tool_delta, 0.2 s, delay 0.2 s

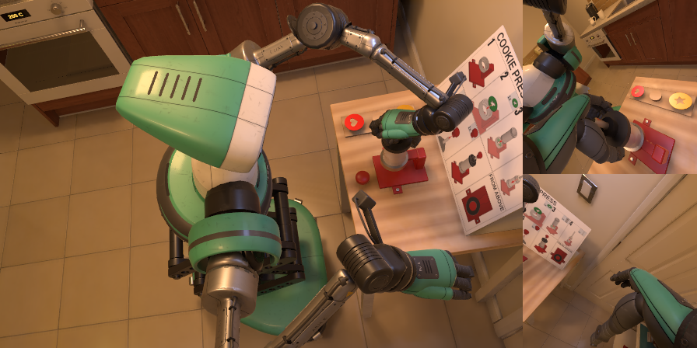R 126 843 200, 0 100 0, 100 0 10, 96, tips 15 -12 123, 21 106 124, 4 106 125, -13 107 122, -28 104 102. L 143 1045 587, -1 100 1, 88 1 -47, 66, tips 15 -6 124, 24 -87 125, 7 -87 125, -10 -43 56, -22 -42 51. Base. Camera 1224, -16 88 44, 98 18 0

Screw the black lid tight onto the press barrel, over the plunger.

R500501501 L500501502500500462506t500503500i500498500m500498500r500500500l500500500 B500500500
